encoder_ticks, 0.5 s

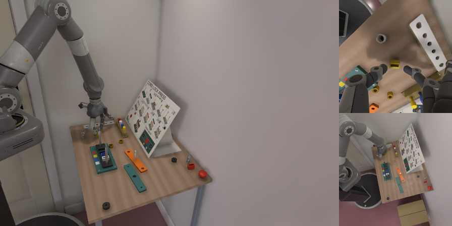R joints 1 36 2 124 -8 21 -21, 499 12 834, 4 1 -100, 94 33 4, 42, tips 0 -34 176, 30 124 157, 0 32 178, -30 122 159. Torso joints 789. Base. Camera -228 -884 1543, 77 45 -46, 54 -84 9
2059,2452,2076,3464,1959,2281,1808,42,0,-34,176,30,124,157,0,32,178,-30,122,159,789,0,0,2048

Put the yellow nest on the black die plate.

2057,2488,2073,3457,1964,2248,1817,31,0,-29,176,30,125,157,0,27,178,-30,126,156,789,0,0,2048
